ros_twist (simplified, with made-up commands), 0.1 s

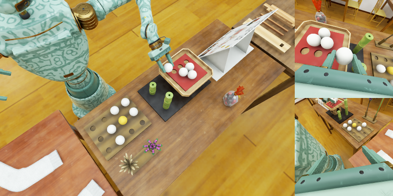R 310 -180 329, 20 71 -68, 97 -25 2, 110. L 445 531 182, 74 19 -64, 26 -97 1, 49. Base. Camera 847 219 945, -35 16 -92, 43 90 0

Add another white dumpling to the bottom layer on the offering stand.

right_twist: {linear: {x: 0.000, y: 0.000, z: 0.000}, angular: {x: 0.00, y: 0.00, z: 0.00}}
right_gripper: {position: 0.110}
left_twist: {linear: {x: -0.045, y: 0.196, z: -0.025}, angular: {x: 0.00, y: 0.00, z: 0.00}}
left_gripper: {position: 0.045}
cmd_vel: {linear: {x: 0.000, y: 0.000}, angular: {z: 0.00}}
